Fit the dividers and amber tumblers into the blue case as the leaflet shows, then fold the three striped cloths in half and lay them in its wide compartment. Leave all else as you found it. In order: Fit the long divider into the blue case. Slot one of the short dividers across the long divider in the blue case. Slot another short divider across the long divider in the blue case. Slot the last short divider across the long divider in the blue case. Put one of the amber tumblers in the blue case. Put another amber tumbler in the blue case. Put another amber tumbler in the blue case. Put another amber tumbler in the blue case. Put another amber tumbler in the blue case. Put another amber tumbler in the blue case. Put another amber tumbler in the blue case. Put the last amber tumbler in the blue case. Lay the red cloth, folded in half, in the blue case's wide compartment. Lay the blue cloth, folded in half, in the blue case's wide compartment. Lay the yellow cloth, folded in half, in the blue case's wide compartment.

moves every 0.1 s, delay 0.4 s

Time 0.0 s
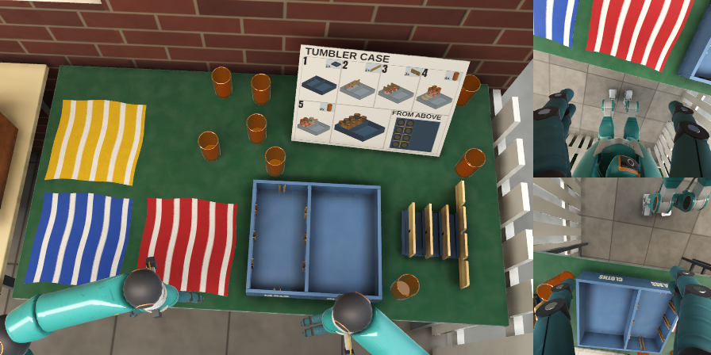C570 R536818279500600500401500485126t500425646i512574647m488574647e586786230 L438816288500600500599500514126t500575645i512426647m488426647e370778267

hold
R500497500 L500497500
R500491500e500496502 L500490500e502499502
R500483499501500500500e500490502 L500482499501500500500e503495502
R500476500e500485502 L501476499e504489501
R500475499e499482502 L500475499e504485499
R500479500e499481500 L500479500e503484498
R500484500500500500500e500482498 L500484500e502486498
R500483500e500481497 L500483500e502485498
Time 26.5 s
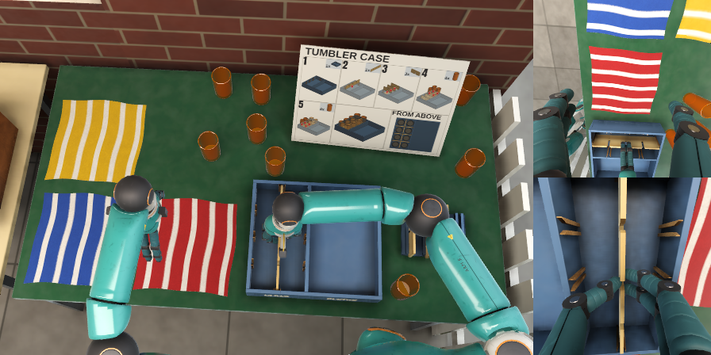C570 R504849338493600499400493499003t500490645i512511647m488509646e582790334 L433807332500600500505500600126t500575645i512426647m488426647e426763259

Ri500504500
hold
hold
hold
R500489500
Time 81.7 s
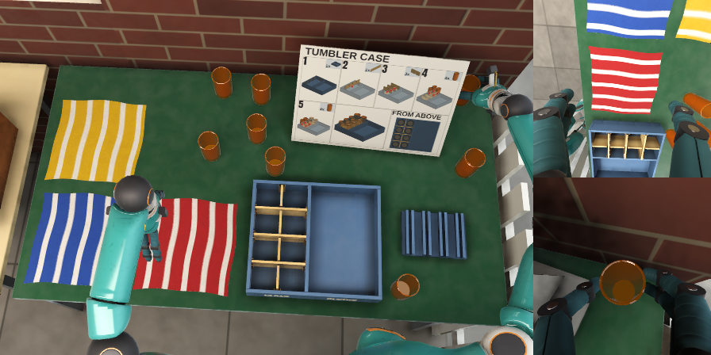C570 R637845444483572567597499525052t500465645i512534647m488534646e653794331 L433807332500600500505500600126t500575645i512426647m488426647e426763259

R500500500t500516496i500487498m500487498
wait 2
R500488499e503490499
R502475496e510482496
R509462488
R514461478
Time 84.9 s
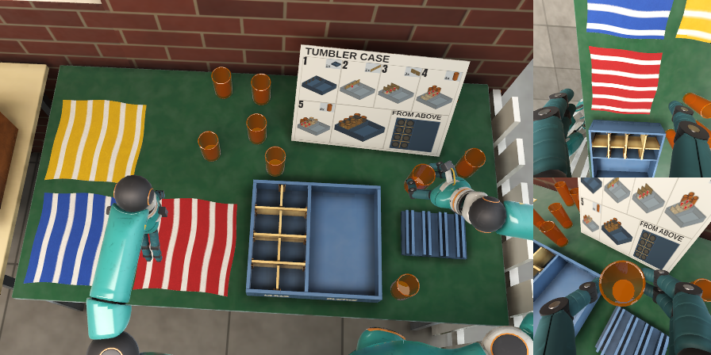C570 R584814365467572561588499548046t500468645i512531646m488532646e675770311 L433807332500600500505500600126t500575645i512426647m488426647e426763259

R448500500500496500500e453510530
R448501500501496500500e452508526
R448501500501495500500e452506521
R449502500500495500500e452507517
R449499500500496501500e453504513
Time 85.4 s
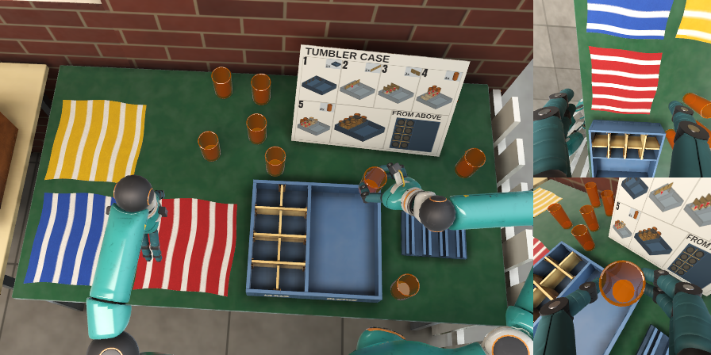C570 R555815364462573557583500555046t500468645i512531646m488532646e652778331 L433807332500600500505500600126t500575645i512426647m488426647e426763259

R448501500500496501500e452504510
R448501500501495501500e452503506
R448501500501495500500e453503503
R450503500500496500500e454503500
R456510500500497501500e460506498
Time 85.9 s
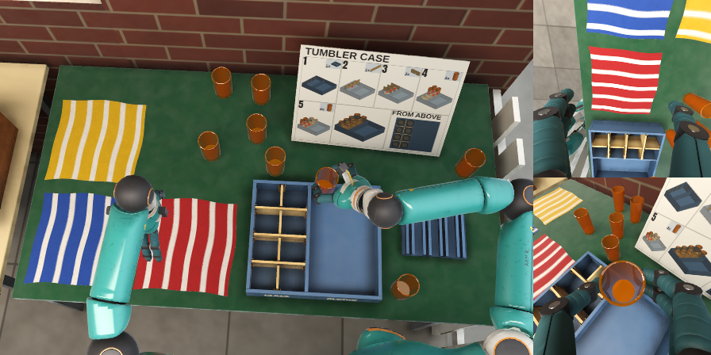C570 R526816364457572554578500562046t500468645i512531646m488532646e625781340 L433807332500600500505500600126t500575645i512426647m488426647e426763259

R464514501500498501500
R476516501
R486514501
R493507501
R498502500
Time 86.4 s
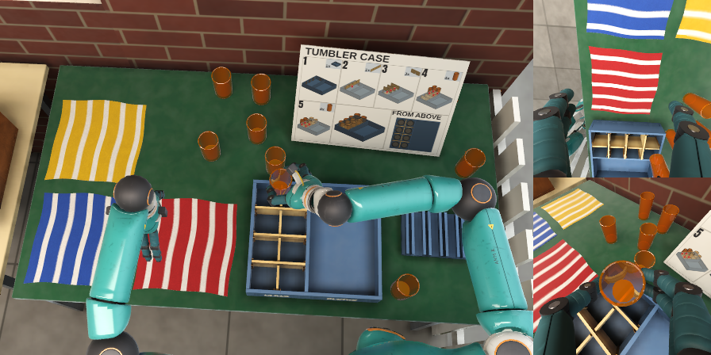C570 R500820365454572551574500567046t500468645i512531646m488532646e602783340 L433807332500600500505500600126t500575645i512426647m488426647e426763259

hold
hold
hold
hold
R500500500
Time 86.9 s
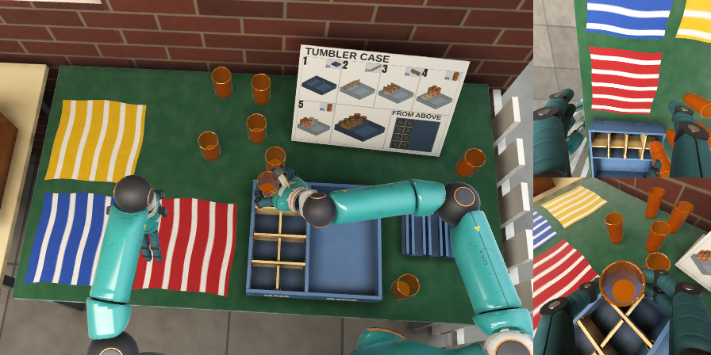C570 R496824365454572551574500567046t500468645i512531646m488532646e598786339 L433807332500600500505500600126t500575645i512426647m488426647e426763259

R500502500499500499500
R500503501498500498500
R500502501498500498500
R500503501
R500505500
R500506500
R500505500
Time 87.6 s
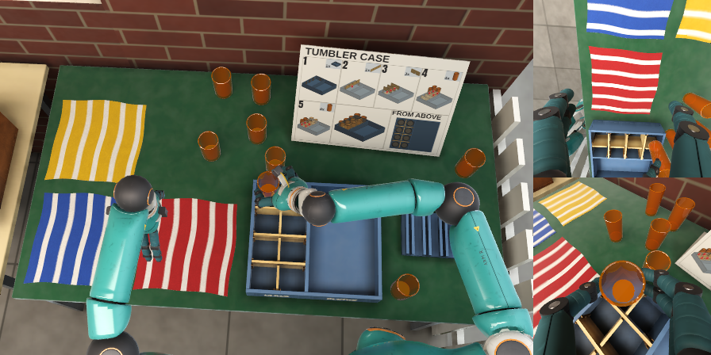C570 R497825365455574550574500567046t500468645i512531646m488532646e597786339 L433807332500600500505500600126t500575645i512426647m488426647e426763259

R500505499
R500505499
R500506500
R500506500
R500505500
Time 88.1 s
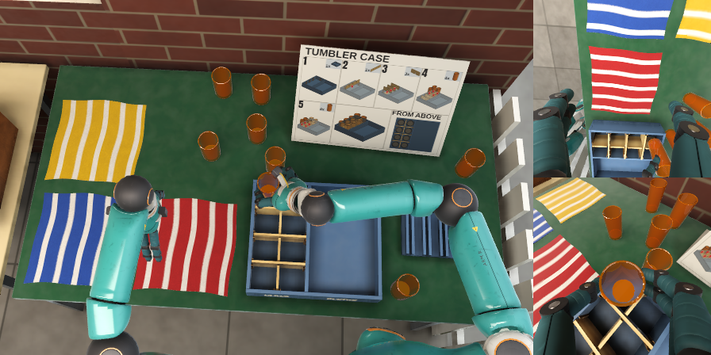C570 R496828365455574550574500567046t500468645i512531646m488532646e597788339 L433807332500600500505500600126t500575645i512426647m488426647e426763259

R500505500
R500505500e500500500
R500505500e500499500
R500504500
R500505500
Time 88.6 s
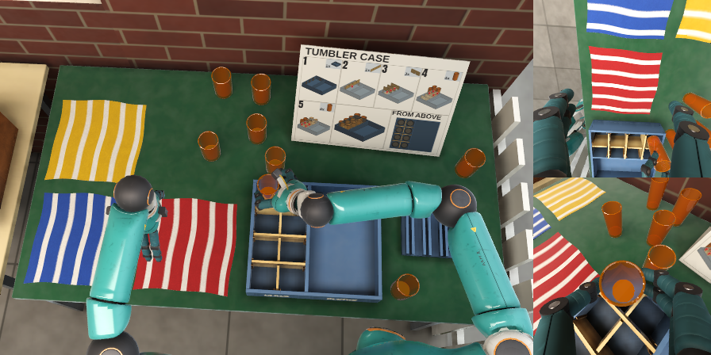C570 R496831365455575550574500567046t500468645i512531646m488532646e597790339 L433807332500600500505500600126t500575645i512426647m488426647e426763259

R500506500
R501506500
R501506499
R500505500
R500505500
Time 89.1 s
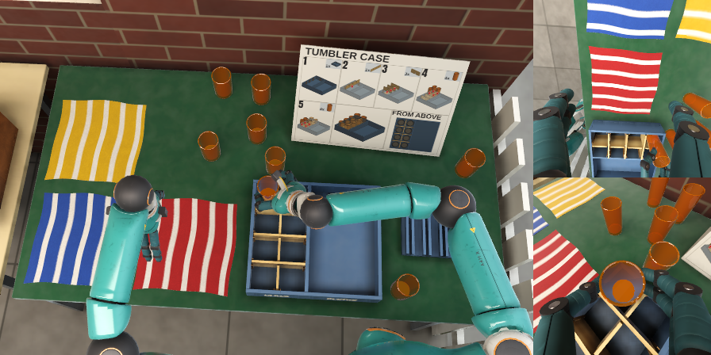C570 R496834365455574550574500567046t500468645i512531646m488532646e597791339 L433807332500600500505500600126t500575645i512426647m488426647e426763259

R500505500
R500505500
R500505500
R500505500
R500505499
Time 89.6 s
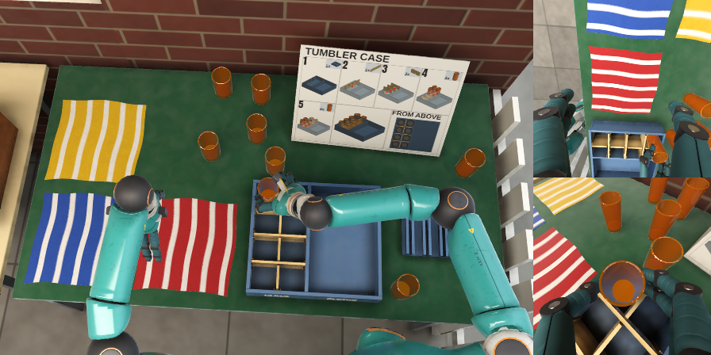C570 R496838365455574550574499567046t500468645i512531646m488532646e597793338 L433807332500600500505500600126t500575645i512426647m488426647e426763259

R500505499
R500505500
R500505500
R500505500
R500503500
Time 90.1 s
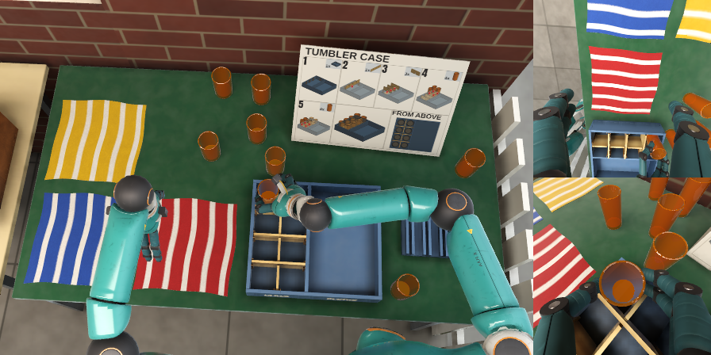C570 R496841365455575550574499567046t500468645i512531646m488532646e597795338 L433807332500600500505500600126t500575645i512426647m488426647e426763259

hold
hold
Rt500508499i500494499m500493499
Rt500501500i500500501m500499500
Rt500499500i500502500m500502500
Rt500498500i500503500m500503500
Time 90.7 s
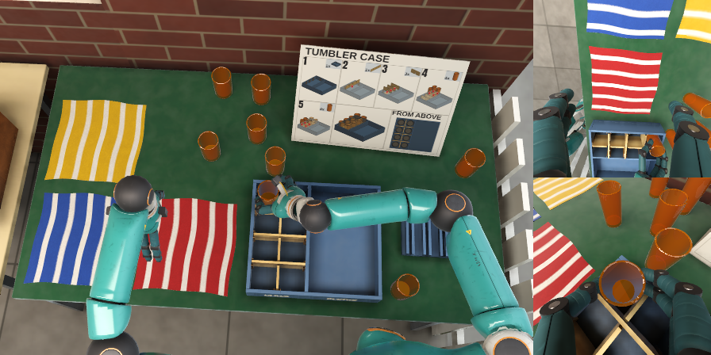C570 R496842365455574550574499567047t500467645i512531646m488532646e597796338 L433807332500600500505500600126t500575645i512426647m488426647e426763259

Rt500497500i500504500m500504500
R500501500t500492500i500508500m500508500
Rt500491500i500508500
Rt500493500
Rt500497500
Rm500502500
hold
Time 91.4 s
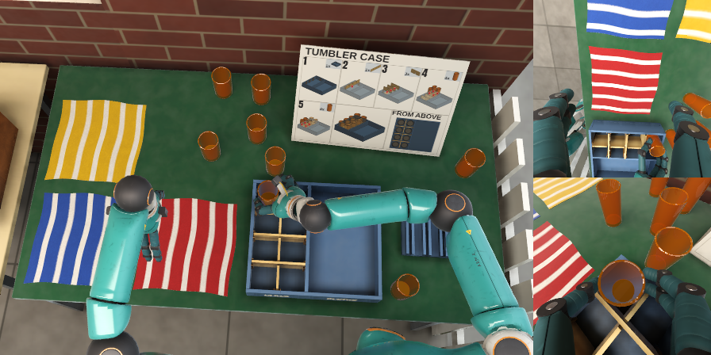C570 R497843365455574550574499567062t500460645i512539647m488539646e597796338 L433807332500600500505500600126t500575645i512426647m488426647e426763259

Rm500502500
Rm500502501
hold
Rm500502501
R500494500m500502500
R500483500e500487502
R503471501m500499499e503480503
R509463502499500499500e508477504
R521466503497500497500t500494500i500506500m500505500e516478505
R535478504495500496500e528483505
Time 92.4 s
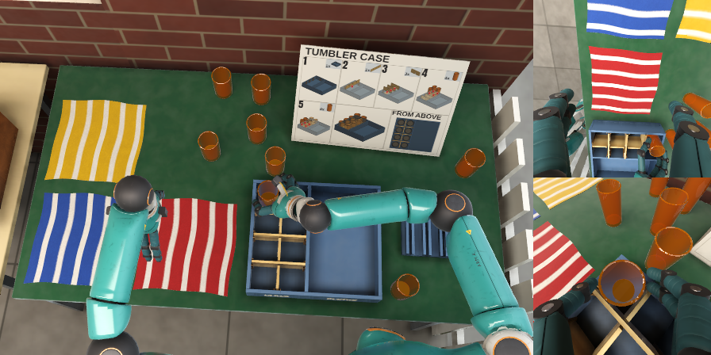C570 R497841365455575550574499567068t500457645i512542647m488543647e597794338 L433807332500600500505500600126t500575645i512426647m488426647e426763259

R543486505494500495500e535487504
R546489506494500494500e536488502
R546490506494500494500e536489500
R546490505494500495500i500501500e535490498
R546492505493500494500e534491496
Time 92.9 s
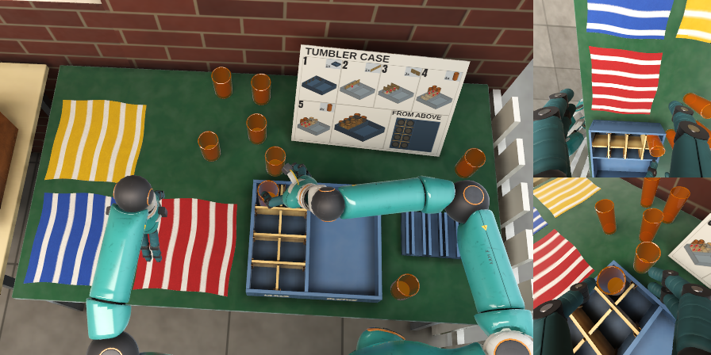C570 R508825367459579546574500567077t500452645i512546647m488546647e609784341 L433807332500600500505500600126t500575645i512426647m488426647e426763259

R546494507493500494500e532492495
R546496508493500494500e531493494
R546499509493501493500e529495493
R545498510494500494500e527494492
R546500509493500494500
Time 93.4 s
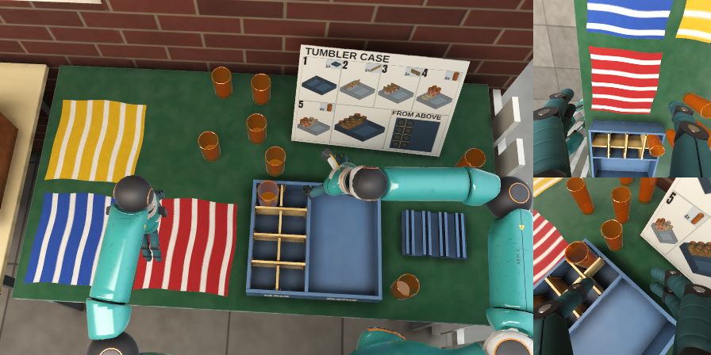C570 R536820370468588535574500567079t500451645i512548647m488548647e628778339 L433807332500600500505500600126t500575645i512426647m488426647e426763259

R547501509493500493500
R546499510493500493500
R546500510493500494500
R546500509494500494500
R546500509494500494500
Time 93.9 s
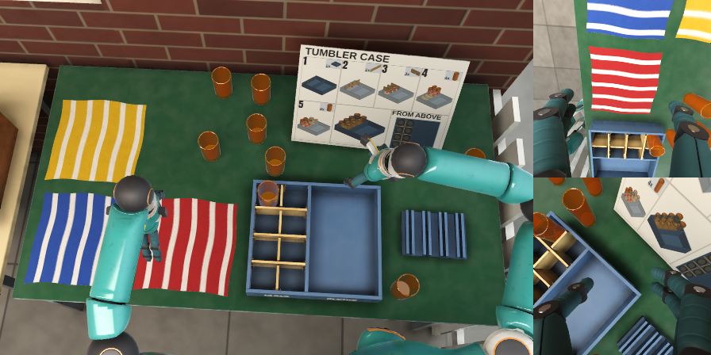C570 R560820374478594524574500567079t500451645i512548647m488548647e644776335 L433807332500600500505500600126t500575645i512426647m488426647e426763259

R546500509493500494500e513493492
R546500509493500493500
R546499510494500493500
R546502509494501494500
R546504509495501495500
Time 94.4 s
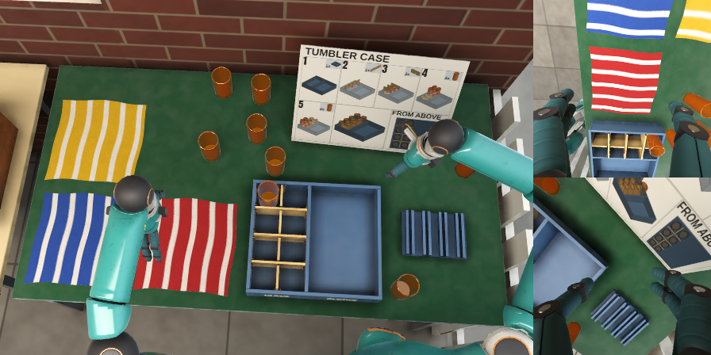C570 R586820379488599512574500567079t500451645i512548647m488548647e654774330 L433807332500600500505500600126t500575645i512426647m488426647e426763259

R545508510496500496500
R544512510
R542514509
R537513508e512500491
R529511506
